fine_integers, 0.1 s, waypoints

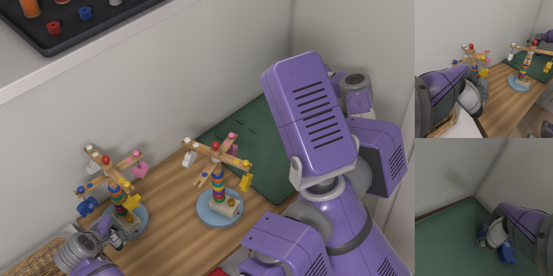R 507 -603 21, 0 0 -100, 15 -99 0, 7, tips 15 30 124, 16 60 125, 7 43 70, -10 40 62. L 422 323 267, -25 -43 -87, -87 50 0, 0, tips 21 -44 81, 18 -47 124, 6 -44 74, -10 -40 66. Base. Camera -219 681 1344, 47 -50 -72, -77 -63 -6
50694,-60327,2128,31296,2347,-40,653,1482,3000,12400,1604,5957,12549,659,4349,7002,-1000,4023,6178,42245,32252,26706,13354,-23080,3548,0,2103,-4361,8059,1773,-4727,12440,606,-4386,7433,-1023,-4028,6611,0,0,0

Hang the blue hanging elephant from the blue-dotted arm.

48354,-56736,2223,31289,2660,-83,0,1598,4200,12069,1763,4871,12180,659,4348,6702,-1000,4124,5820,42226,32211,26698,13355,-23082,3550,0,2189,-4400,8072,1733,-4797,12422,607,-4386,7425,-1021,-4029,6603,-24,5,0
